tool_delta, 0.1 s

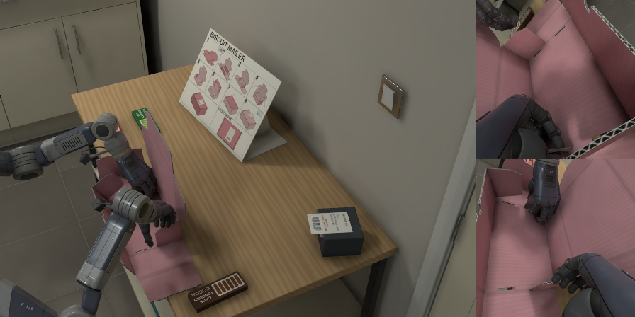R -227 1172 1061, 6 100 -5, 20 4 98, 57, tips 15 12 124, 21 83 125, 4 84 125, -12 83 122, -27 84 109. L -310 1257 1311, 9 97 24, -63 -13 76, 13, tips 14 -27 126, 20 -39 112, 3 -70 123, -12 -73 122, -27 -74 109. Base. Camera 2092, 0 65 76, 100 0 0

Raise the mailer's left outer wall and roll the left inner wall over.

R490474501499513529499t500500500i500500500m500498500r500500500l500500500 L503500518499502500487t504491499i500503498m501498502r500500500l499500500 B500500500
